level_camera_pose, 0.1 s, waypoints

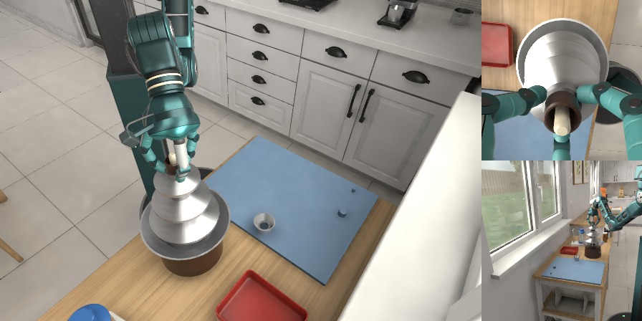R -128 437 418, -6 99 -10, -45 6 89, 34, tips 0 -26 151, 23 13 151, -21 12 151. Base. Camera 750, 0 71 71, 100 0 0
R468609355494599490455506589034t500500500i500500500m500500500 B500500500

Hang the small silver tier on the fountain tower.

R468612355494599490455506589020t501521491i478481485m516490492
